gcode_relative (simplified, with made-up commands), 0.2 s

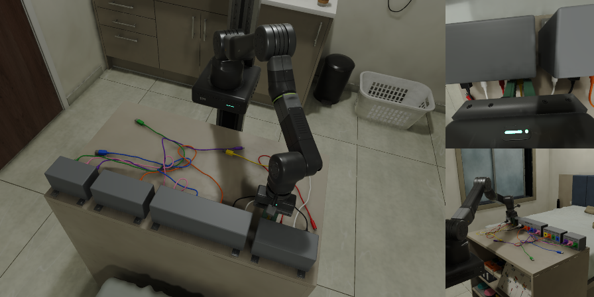R 711 333 894, 16 0 -99, 1 -100 0, 14. Base. Camera 1232 287 1739, -66 -15 -74, -30 95 7

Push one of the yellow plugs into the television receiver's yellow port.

G91 G1 X-1.1 Y0.3 Z-0.2 A0.0 B0.0 C0.0 S24.1
